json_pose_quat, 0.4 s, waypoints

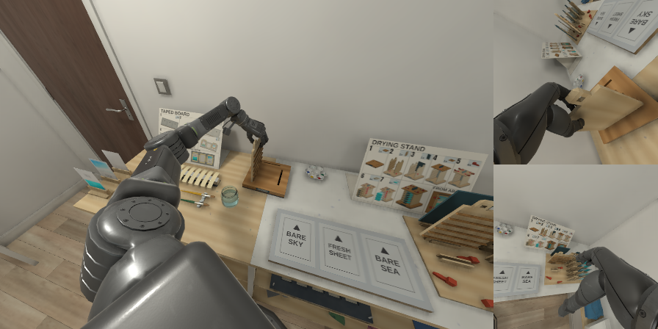R 462 -225 630, 0 0 -100, 100 0 0, 96, tips 15 -12 123, 21 106 124, 4 106 125, -13 107 122, -28 104 102. L 549 496 215, 32 11 -94, -45 89 -5, 17, tips 15 -30 125, 24 -62 125, 7 -62 125, -10 -43 57, -22 -40 54. Base. Head 46 42. Camera 51 61 670, 52 53 -67, 72 -70 0
{"right": {"position": [0.462, -0.225, 0.630], "rotation": [0.000, 0.706, 0.708, -0.001], "gripper": 0.096, "thumb": [0.015, -0.012, 0.123], "index": [0.021, 0.106, 0.124], "middle": [0.004, 0.106, 0.125], "ring": [-0.013, 0.107, 0.122], "little": [-0.028, 0.104, 0.102]}, "left": {"position": [0.549, 0.496, 0.215], "rotation": [0.170, -0.233, 0.957, 0.015], "gripper": 0.017, "thumb": [0.015, -0.030, 0.125], "index": [0.024, -0.062, 0.125], "middle": [0.007, -0.062, 0.125], "ring": [-0.010, -0.043, 0.057], "little": [-0.022, -0.040, 0.054]}, "base": [0.000, 0.000, 0.000], "head": [0.798, 0.728]}

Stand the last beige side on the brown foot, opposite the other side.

{"right": {"position": [0.461, -0.225, 0.630], "rotation": [-0.001, 0.707, 0.707, 0.000]}, "left": {"position": [0.549, 0.495, 0.221], "rotation": [0.168, -0.233, 0.958, 0.013], "gripper": 0.028, "thumb": [0.015, -0.025, 0.125], "index": [0.024, -0.069, 0.125], "middle": [0.007, -0.068, 0.126], "ring": [-0.010, -0.039, 0.063], "little": [-0.021, -0.039, 0.059]}, "head": [0.795, 0.728]}
